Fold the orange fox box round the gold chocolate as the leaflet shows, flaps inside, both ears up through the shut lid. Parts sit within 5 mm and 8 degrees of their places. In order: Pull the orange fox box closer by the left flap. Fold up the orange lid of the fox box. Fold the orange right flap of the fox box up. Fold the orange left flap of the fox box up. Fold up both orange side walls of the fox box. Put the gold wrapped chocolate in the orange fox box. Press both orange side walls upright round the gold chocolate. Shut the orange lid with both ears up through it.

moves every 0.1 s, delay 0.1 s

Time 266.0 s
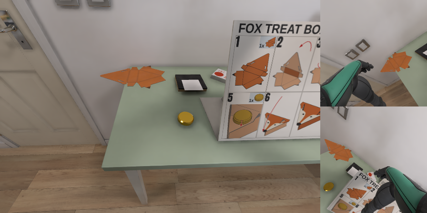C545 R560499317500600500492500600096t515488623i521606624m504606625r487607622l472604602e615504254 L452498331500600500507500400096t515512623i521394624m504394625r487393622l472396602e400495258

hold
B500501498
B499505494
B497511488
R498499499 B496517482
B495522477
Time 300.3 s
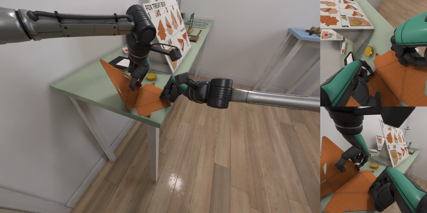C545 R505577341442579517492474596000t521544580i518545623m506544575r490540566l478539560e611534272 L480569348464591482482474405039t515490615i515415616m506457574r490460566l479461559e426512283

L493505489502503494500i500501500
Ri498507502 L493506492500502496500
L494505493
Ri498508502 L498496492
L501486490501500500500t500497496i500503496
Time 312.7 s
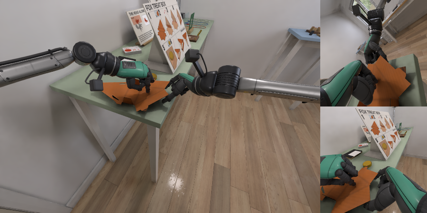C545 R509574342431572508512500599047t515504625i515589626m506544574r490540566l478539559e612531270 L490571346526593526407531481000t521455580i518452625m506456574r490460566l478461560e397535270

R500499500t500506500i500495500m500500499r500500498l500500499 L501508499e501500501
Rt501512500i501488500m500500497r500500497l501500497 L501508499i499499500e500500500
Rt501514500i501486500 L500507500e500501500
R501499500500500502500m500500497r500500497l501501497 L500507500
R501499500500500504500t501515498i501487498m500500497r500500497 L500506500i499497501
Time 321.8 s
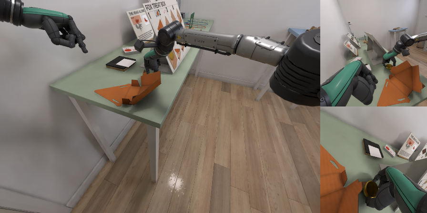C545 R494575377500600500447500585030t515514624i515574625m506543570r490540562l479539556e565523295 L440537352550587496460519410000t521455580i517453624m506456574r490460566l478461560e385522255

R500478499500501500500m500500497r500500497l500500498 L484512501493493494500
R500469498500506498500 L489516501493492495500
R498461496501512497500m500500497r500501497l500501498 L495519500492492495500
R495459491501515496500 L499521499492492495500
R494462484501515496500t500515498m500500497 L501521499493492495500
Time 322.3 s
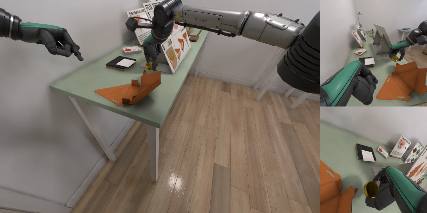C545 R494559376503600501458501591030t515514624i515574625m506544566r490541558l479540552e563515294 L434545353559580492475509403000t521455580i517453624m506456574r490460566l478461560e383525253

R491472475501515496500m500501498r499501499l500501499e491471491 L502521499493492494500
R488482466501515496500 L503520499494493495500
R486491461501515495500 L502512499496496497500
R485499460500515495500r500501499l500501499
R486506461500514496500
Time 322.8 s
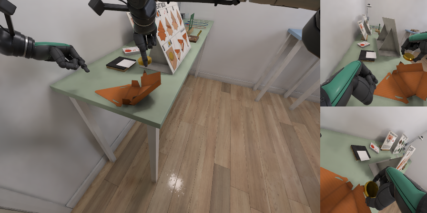C545 R488549360511599501485501599030t515514624i515574625m506544563r490542557l478541551e559502289 L435555353567574491487500401000t521455580i517453624m506456574r490460566l478461560e382529251

R487513463501514496500
R491524474501515496500
R494532485500514496500
R497524493499509497500
R498509498
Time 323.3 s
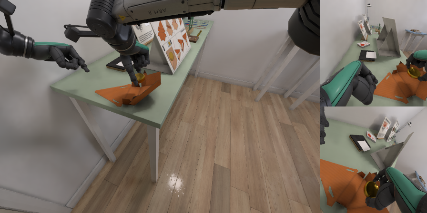C545 R483560346517598498511500599030t515514624i515574625m506544563r490542556l478542551e550499288 L435555353566574491486500401000t521455580i517453624m506456574r490460566l478461560e382529251

R500500499500500500500
hold
hold
R503506500
R507511499
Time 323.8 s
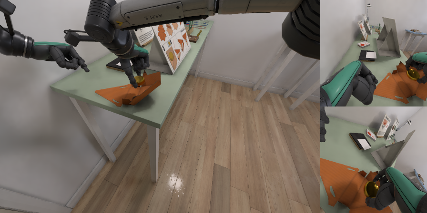C545 R483561346518598498512500599030t515514624i515574625m506544563r490542556l478542551e549500288 L435554353566574491486500401000t521455580i517453624m506456574r490460566l478461560e382529251

R510513499e507499500
R510512499
R507510499
R506508499500500501500
R507507499500500503500
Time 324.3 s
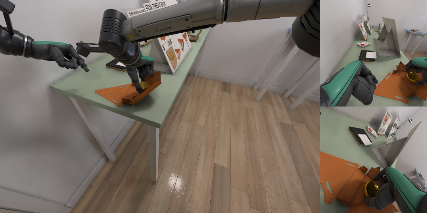C545 R487568345517598498512500599030t515514624i515574625m506544563r490542556l478542551e552500288 L435554353566574491486500401000t521455580i517453624m506456574r490460566l478461560e382528251

R507508499501500506500
R507509500501501507500
R506509500501500507500
R505509499500500506500
R504508499500500505500
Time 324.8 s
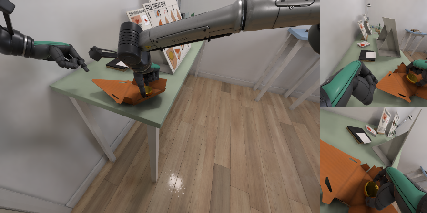C545 R490572345507600499512500599030t515514624i515574625m506544563r490542556l478542551e560501289 L435554353566574491486500401000t521455580i517453624m506456574r490460566l478461560e382528251

R502507499501500505500
R502504500501500504500
R501502499
R500500500500500501500
hold
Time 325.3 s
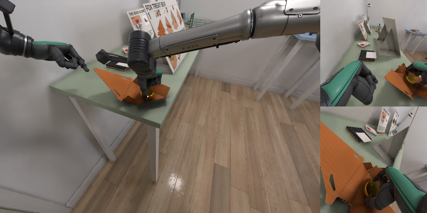C545 R491575345500600500512500599030t515514624i515574625m506544563r490542556l478542551e564503289 L435554353566574491486500401000t521455580i517453624m506456574r490460566l478461560e382528251

hold
R501500499t499515498r500501500
R501501499t500512498i502489498
Rt500504500i500496500r499500500
Rt501499500i500501500r500499500
Rt501499500
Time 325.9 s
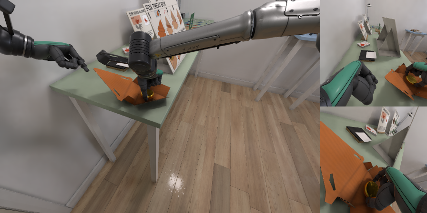C545 R491576345500600500512500599030t514514624i515574625m506544563r490543556l478542550e564503289 L435554353566574491486500401000t521455580i517453624m506456574r490460566l478461560e382528251

Rt501498500i500501500
Rt500498500i500502500
Rt500495500i500507500m500500502r500500501l500499501
Rt500496500m500499506r500499502l500499503
Rt500499500m500499507r500499506l501497504
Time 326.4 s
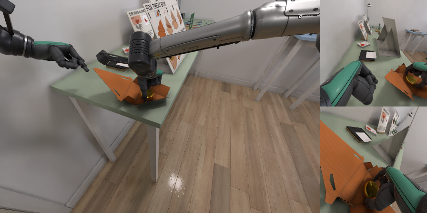C545 R491576345500600500512500599037t514510624i515579626m506544564r490542556l478542551e564503289 L435554353566574491486500401000t521455580i517453624m506456574r490460566l478461560e382528251

Rt500501500m500499507l501499505
R501499499m500500505
R501494499t500502500r500500502l500500502
R500487500r500500502l500500502 L502501499
R500477500m500500501r500500502 L510505496500499500500
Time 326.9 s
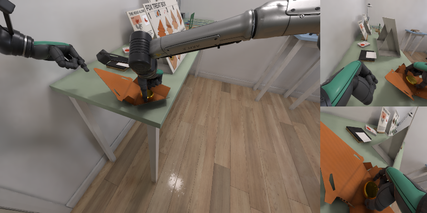C545 R491575345500600500512500599039t514509624i515583625m506543573r490541562l478540557e565502289 L435554353566574491486500401000t521455580i517453624m506456574r490460566l478461560e382528251

R501470499500500501500t500497500i500503500r500500502l500500502 L519510494e498499496
R508470498501500507500t500491500i500509500r500500502 L524512494e500498500
R517476496501500513500t500490500i500510500l501500501 L524510495
R526485496501500516500r500499501 L522501497500500501500
R530494496502500517500 L518493498500500502500
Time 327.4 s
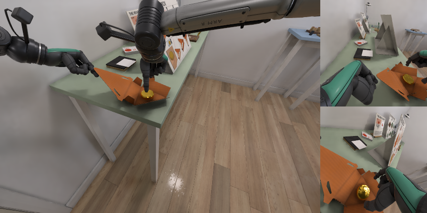C545 R494561344490600501512500599050t514503624i515591626m506543574r490541566l478539559e574499285 L445559351566574491487500401000t521455580i517453624m506456574r490460566l478461560e382528250

R531499497502500517500 L515488498501500503500
R531502497501500516500 L515489498501500503500
R531504497501500516500e546520477 L518488498501500503500
R531507497502500516500e543521474 L519488497500500504500
R528513497502500516500 L520489497500500504500
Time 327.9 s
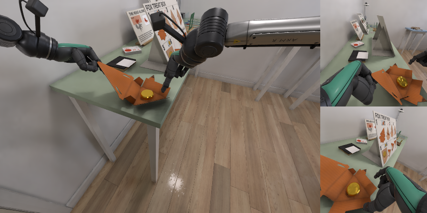C545 R509560342460592505512500599054t514500624i515594625m506543574r490540566l479539559e600507275 L454554350563577492488500401000t521455580i517453624m506456574r490460566l478461560e383525253

R522518497502500516500 L521490498501500503500
R510524499501500517500 L521493497501500503500
R497525501502499517500 L519494497500500503500e507489507
R485520502502500516500 L511496499500500502500e505491504
R480513502502500515500e497517508 L504498500
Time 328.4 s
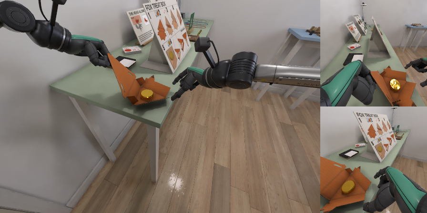C545 R516570341434575508512500599054t514500624i515594625m506543574r490540566l479539559e614521266 L464550348558581493488500401000t521455580i517453624m506456574r490460566l478461560e386520256

R485506502501500510500
hold
hold
hold
R500500500500500501500t500503500i500498500 L501502500
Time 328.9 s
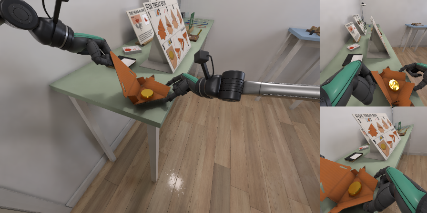C545 R510572342424564509512500599054t514500624i515594625m506543574r490540566l479539559e613525268 L465549348557582493488500401000t521455580i517453624m506456574r490460566l478461560e387518257

R499500500500500502500t500508500i500492500 L502504499
R499499499500500502500t500512500i500489500 L503505499
R499499499501500502500t501512500i501489500 L503505499
R499500499501500502500t501511500i501489500 L502506499
R499500499500500502500t500510500i500488500 L502506500
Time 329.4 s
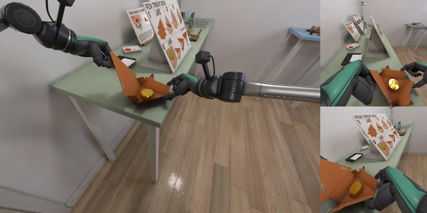C545 R509572342422562510512500599037t515511624i515583626m506543574r490540566l479539559e614526268 L466551348557582493488500401000t521455580i517453624m506456574r490460566l478461560e387518257

R498499499500500502500t500509500i500488500 L502505500
R498500499500500502500t500498500i500499500 L502505499
R499500500500500502500t501500499i501498499m500500499r500500499 L502505499
R500500500500500502500t501509498i501491498m500500497r500500497l500500497 L502505499
R499499499501500502500t500508499i500492499 L503505499
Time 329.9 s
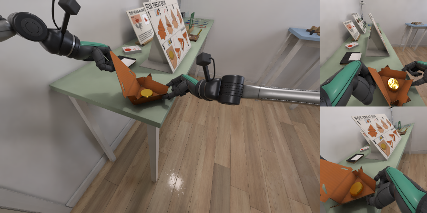C545 R509572342420559510512500599026t515517624i515572625m506543574r490540566l479539559e614528268 L467554348557582493488500401000t521455580i517453624m506456574r490460566l478461560e387519257

R499499499501501502500t500505500m500500497r500500497 L503505499
R499500499500501503500t500502500i500497500m500500497r500500497l500500498 L506502499
R499500500500500503500t500503500i500496500m500500497l500500498 L510500499
R499500500m500500497r500501498l500501498 L513499498
R499499499500500502500t501505499i500496499m500501498 L514500498
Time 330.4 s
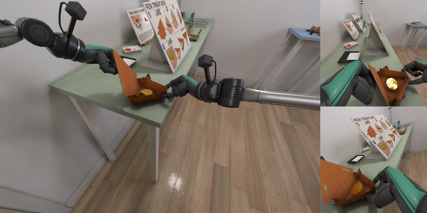C545 R508572341418556510513500599015t515524624i516565625m507543569r490540561l479540555e614530267 L470556347557582493488500401000t521455580i517453624m506456574r490460566l478461560e388519258

R499499499500500502500i501496499r500501499l500501499 L514500498
R499500499501500502500r500501499 L513501498
L510501498i500499500
L507501499
Rt500502500 Li499498501
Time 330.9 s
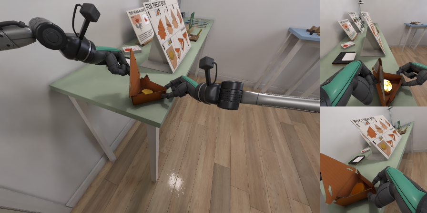C545 R507572341416553511513500599011t515527623i516562625m507544567r490541559l478541554e615532267 L477557346557582493488500401000t521455580i518453624m506456574r490460566l478461560e390518261

L501500500
Ri500497499 Li499497501
Rt501502500
hold
Rt501503500
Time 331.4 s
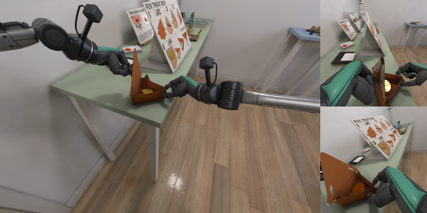C545 R507572341416553511513500599010t515528623i516562624m507544567r490541559l478541554e615532267 L478557346557582493488500401000t521455580i517451625m506456574r490460566l478461560e391518261

Ri500498500
Rt500502500i500497500 Li500501500
Rt500502500
Rt500503499i500496499m500500499
Rt500505499i500495499r499501499 Li500501500
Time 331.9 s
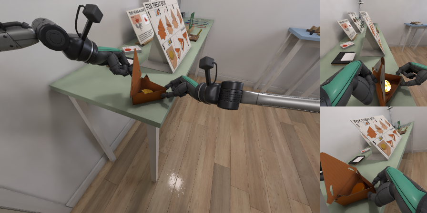C545 R507572341416553511513500599009t515529624i516561625m507544567r490541559l478541554e615532267 L478557346557582493488500401000t521455580i517451625m506456574r490460566l478461560e391518261

R500499500
Rl500500499
Rt501504499i501496499m500500499r500500499
hold
L504496498
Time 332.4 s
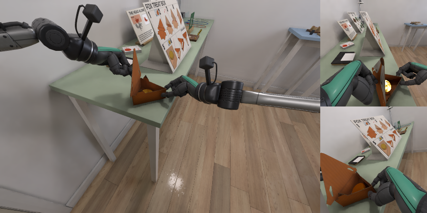C545 R507572341416553511513500599005t515531623i516559624m507544565r490542558l478541553e615532267 L478557346557582493488500401000t521455580i517453624m506456574r490460566l478461560e391518261

Ri500496499 L510490496
L516486496i500498501
L519487497
Rt501504499i501495499 L520492497500500501500e510488508
Rt500506499i501494498m500501499r500501499l501501499 L518498498500500503500
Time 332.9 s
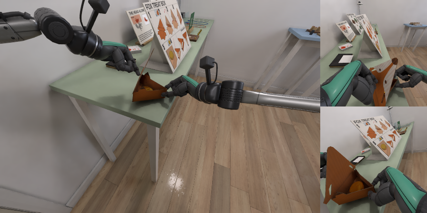C545 R508572341416553511513500599005t515531623i516558625m507544565r490542558l478541553e615532267 L484552345557582493488500401000t521455580i517452625m506456574r490460566l478461560e393516263

Rt500507499i501493498r500501498 L516504498500500505500
Rt500508498i501492497m500501499 L513508498501500506500
Rt500509498i501492498l500500499 L512509499501500507500
Rt501509498i501491498m500500499 L511510498501500508500i499500500
Ri502491497 L510509498501500509500
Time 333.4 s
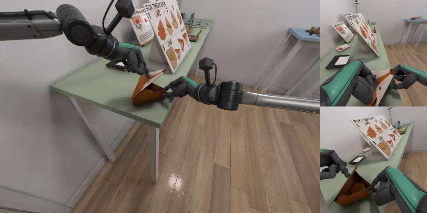C545 R507573342416553511513500599005t515532624i516558624m507545563r490543556l479542552e615532267 L491554344551586494488500401000t521455580i517452625m506456574r490460566l478461560e399511267

Rt502510498i502489497 L508508499501500510500i500501500
L507509499501500510500
L506510499501500509500
Rt501512497i501488496 L505509499502500508500e514490505
L504508499501500508500e513490504
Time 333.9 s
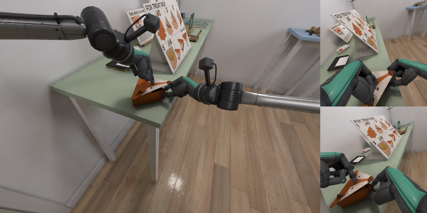C545 R507573342416553511513500599003t515533624i516557625m507545563r490543556l478542551e614532267 L495560344534594495488499401000t521455580i517452624m506456574r490460566l478461560e406508272

L503508499501500506500e510495504
L502508500501500504500e507499504
L501507499e504501503
L500505499500500501500e501503502
Le501501501
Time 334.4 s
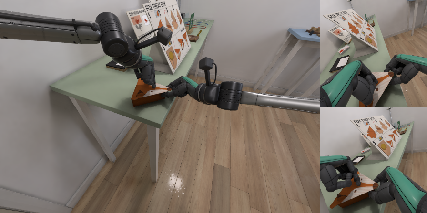C545 R508573342416553511513500599003t515533624i516557625m507545563r490543556l478542551e614532267 L496564344525597498488501401000t521455580i517453624m506456574r490460566l478461560e411505273

L500506499
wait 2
Rt502508498i502491497
Rt500503499i500497499
R500499500t500499500i500501500 Li499497501
R501499499t500499500i500501500
Rt500498500i500501500 Li499496501
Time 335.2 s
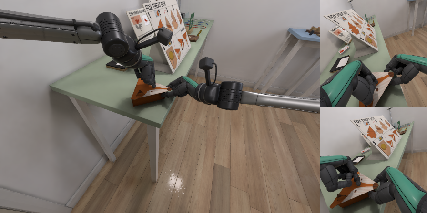C545 R508572341416553511513500599004t515533624i516558626m507545563r490543556l478542551e615532267 L496564344524597498488501401000t521455580i518454624m506456574r490460566l478461560e411505273

R501500500t500497500i499502500 L500504499
R501500500t500495500i499507499m500500502r500499501l500499501 L500499499
Rt500490500i499512499r500498504 L499490499i499495502
Rt501486500i500515500m500499507l501498505 L495473500i499494502
R503499499t501484500i500516500m500499504r500499507l501499504 L488459501i500501500
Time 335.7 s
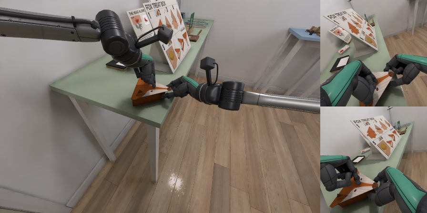C545 R508572341416553511513500599014t514526624i515566625m507545564r490541558l478541552e615532267 L496562343524597497488500401000t521455580i517450625m506456574r490460566l478461560e411504273

R510497497500500499500t500490500m499499507 L477459500i501504499
R518494497499500497500m499500505r500500504l500500502 L467466500e481495483
R524483497499500492500t500499500m500500504r500500502 L460473500e478498481
R526471495499500488500m500500502l500500502 L457478499e477501480
R521463492498500486500r500500501 L455481498
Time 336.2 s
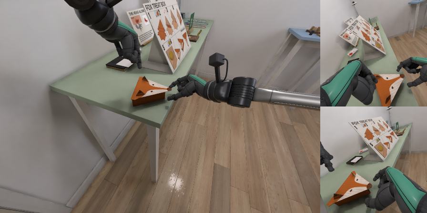C545 R515569340419558511513500599036t515511624i515582625m506544573r490540565l478540557e618528261 L482544344524597497488500401000t521455580i517452625m506456574r490460566l478461560e402502265

R515459491497500485500l500500502 L458482499
R511457491498499484500 L474489500
R509460491498499486500 L491497500
R506475494498499491500
R503490498e499493499
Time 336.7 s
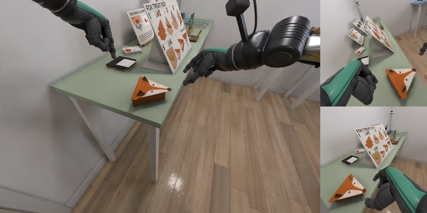C545 R524549336436577508513500599036t515511624i515582625m506543574r490540566l478540559e620517256 L466537344525597497488500401000t521455580i517452625m506456574r490460566l478461560e394504258

Re499494499
hold
Rl501499500
hold
hold
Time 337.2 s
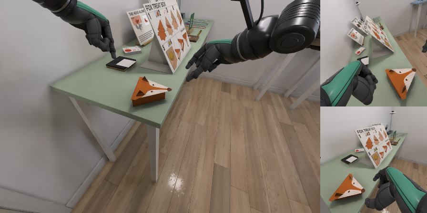C545 R525547335439579507512500599036t515511624i515582625m506543574r490540566l478539559e619515255 L466537344524597497488500401000t521455580i517452625m506456574r490460566l478461560e394504258

hold
hold
hold
hold
R500500499
